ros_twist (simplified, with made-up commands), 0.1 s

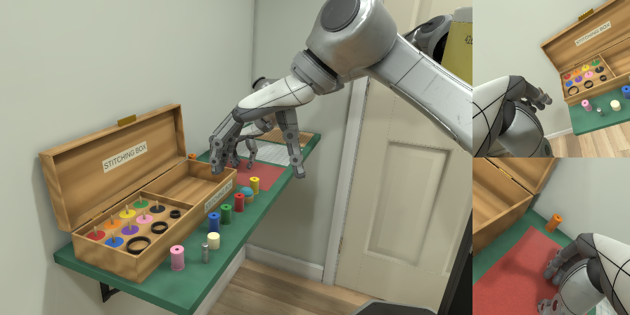R 634 -169 28, -1 0 -100, 96 -26 -1, 31, tips 15 27 134, 25 74 136, 6 74 135, -11 74 131. L 530 382 277, 0 0 -100, -100 0 0, 104, tips 9 10 133, 25 -112 135, 6 -113 135, -11 -113 131. Base. Camera 490 875 498, 14 -91 -39, -99 -17 3

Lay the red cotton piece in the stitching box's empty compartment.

right_twist: {linear: {x: 0.002, y: -0.001, z: -0.025}, angular: {x: 0.00, y: 0.00, z: 0.00}}
right_gripper: {position: 0.049}
right_thumb: {thumb_x: -0.005, thumb_y: -0.028, thumb_z: 0.000}
right_index: {index_x: 0.000, index_y: 0.034, index_z: 0.000}
right_middle: {middle_x: 0.000, middle_y: 0.042, middle_z: 0.000}
right_ring: {ring_x: 0.000, ring_y: 0.033, ring_z: 0.001}
left_twist: {linear: {x: 0.000, y: 0.000, z: 0.000}, angular: {x: 0.00, y: 0.00, z: 0.00}}
left_gripper: {position: 0.104}
left_thumb: {thumb_x: 0.000, thumb_y: 0.000, thumb_z: 0.000}
left_index: {index_x: 0.000, index_y: 0.000, index_z: 0.000}
left_middle: {middle_x: 0.000, middle_y: 0.000, middle_z: 0.000}
left_ring: {ring_x: 0.000, ring_y: 0.000, ring_z: 0.000}
cmd_vel: {linear: {x: 0.000, y: 0.000}, angular: {z: 0.00}}
